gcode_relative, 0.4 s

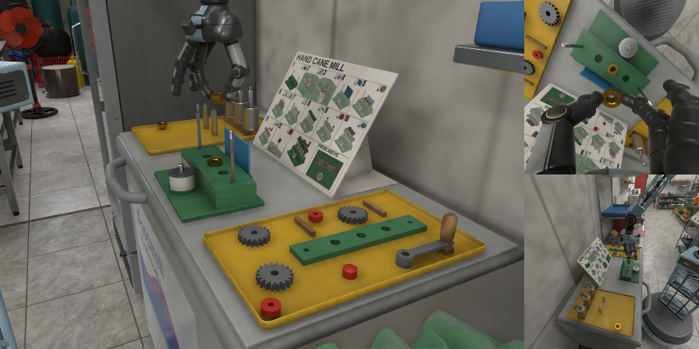R 372 -427 1088, 0 1 -100, 27 96 1, 28, tips 0 -27 175, 30 95 176, 0 25 177, -30 95 176. Base. Camera -492 -784 1286, 88 26 -39, 29 -96 0

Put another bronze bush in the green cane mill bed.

G91 G1 X-49.0 Y-22.5 Z-71.1 A0.0 B-0.1 C-6.0 S13.6
